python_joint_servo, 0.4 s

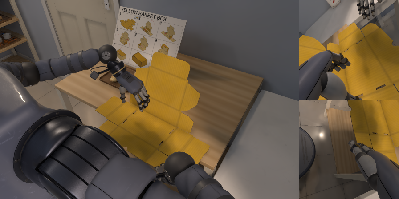R joints 8 79 -50 141 42 -55 19, 266 -245 814, -19 -20 -96, 66 70 -27, 29, tips 56 104 74, 27 144 97, 4 153 102, -18 145 97, -40 122 87. L joints 48 32 -56 95 80 -71 -42, 495 57 866, 0 -1 -100, -2 100 -1, 79, tips 15 0 125, 21 -93 126, 4 -93 125, -12 -95 121, -27 -96 107. Torso joints 702. Base. Camera -24 -417 1500, 60 45 -66, 56 -82 -5
right.servo_j([0.138, 1.370, -0.873, 2.456, 0.739, -0.952, 0.330])
right.gripper.move(0.029)
right.move_thumb(0.056, 0.104, 0.074)
right.move_index(0.027, 0.144, 0.097)
right.move_middle(0.004, 0.153, 0.102)
right.move_ring(-0.018, 0.145, 0.097)
right.move_little(-0.040, 0.122, 0.087)
left.servo_j([0.844, 0.556, -0.979, 1.650, 1.394, -1.237, -0.728])
left.gripper.move(0.079)
left.move_thumb(0.015, 0.000, 0.125)
left.move_index(0.021, -0.093, 0.126)
left.move_middle(0.004, -0.093, 0.125)
left.move_ring(-0.012, -0.095, 0.121)
left.move_little(-0.027, -0.096, 0.107)
torso.move(0.702)
base.move(0.000, 0.000, 0.000)

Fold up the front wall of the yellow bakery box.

right.servo_j([-0.081, 1.146, -1.012, 2.467, 0.137, -0.944, 0.604])
right.move_little(-0.040, 0.124, 0.084)
left.servo_j([0.808, 0.494, -1.027, 1.585, 1.309, -1.145, -0.846])
left.gripper.move(0.080)
left.move_thumb(0.015, 0.001, 0.125)
left.move_index(0.021, -0.094, 0.125)
left.move_middle(0.003, -0.094, 0.125)
left.move_ring(-0.013, -0.094, 0.121)
torso.move(0.701)
